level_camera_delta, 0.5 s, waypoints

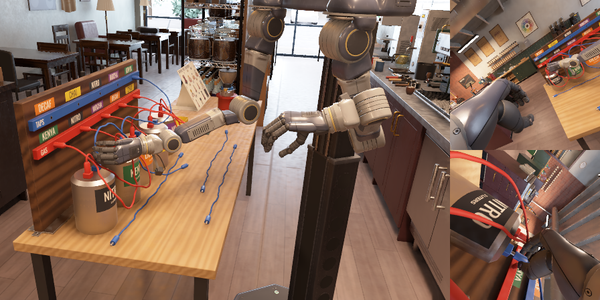R -387 492 1128, -99 8 15, -15 -3 -99, 11, tips 14 33 124, 21 60 126, 4 59 125, -13 54 122, -28 55 109. L 138 336 860, -46 88 14, 88 47 -8, 27, tips 15 -26 124, 21 -67 125, 4 -68 125, -13 -68 121, -27 -70 109. Base. Camera 734, 2 37 93, 100 -4 0

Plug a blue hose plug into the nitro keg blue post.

R501501499501500499489t503530487i499482493m501491496r500499500 L500500500500500500501t500500500m500500500r500500500l500500500
